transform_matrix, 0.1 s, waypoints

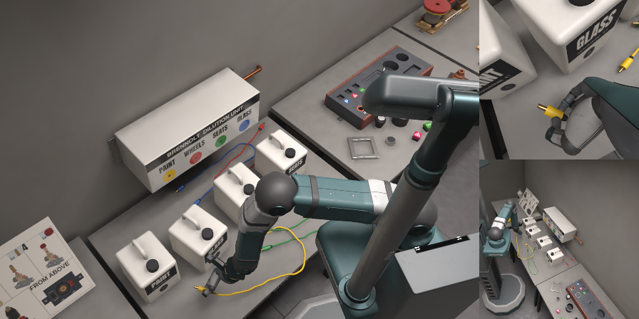R 167 519 80, -36 73 -58, 67 -23 -71, 4, tips 19 34 106, 18 59 108, 6 45 62. Base. Camera -373 544 1469, 59 -16 -79, -25 -97 0
matrix: 0.650 0.666 -0.365 0.167 0.647 -0.235 0.725 0.519 0.398 -0.708 -0.584 0.080; gripper: 0.004; thumb: 0.019 0.034 0.106; index: 0.018 0.059 0.108; middle: 0.006 0.045 0.062
base: 0.000 0.000 0.000

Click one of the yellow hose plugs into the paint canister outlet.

matrix: 0.847 0.469 -0.251 0.164 0.455 -0.397 0.797 0.572 0.274 -0.789 -0.549 0.074; gripper: 0.000; thumb: 0.020 0.043 0.102; index: 0.020 0.049 0.102; middle: 0.006 0.044 0.063
